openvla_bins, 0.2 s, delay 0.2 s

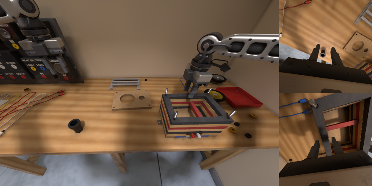R 232 -3 441, 0 77 64, 1 64 -77, 41. L -351 -99 409, 0 77 64, 96 -19 23, 37. Base. Head 0 40. Camera 1304, 0 -77 -64

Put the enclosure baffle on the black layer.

104 109 115 128 176 168 117 128 128 128 128 128 128 85 128 128 128 128 128
